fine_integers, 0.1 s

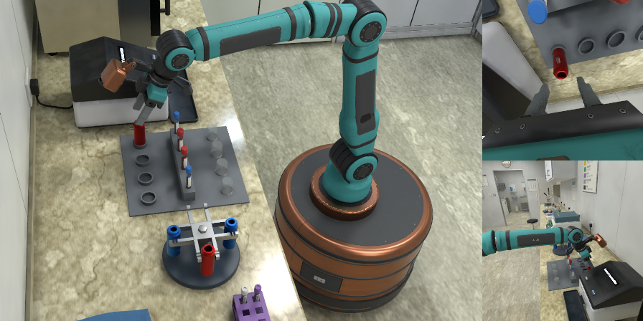R 826 37 123, 45 -4 -89, 8 100 0, 54. Camera 1034 1314 1225, -27 -66 -70, -95 31 8
82567,3662,12341,1109,26764,-291,5426

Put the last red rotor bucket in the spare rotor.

82568,3681,11511,1102,26769,-295,5426
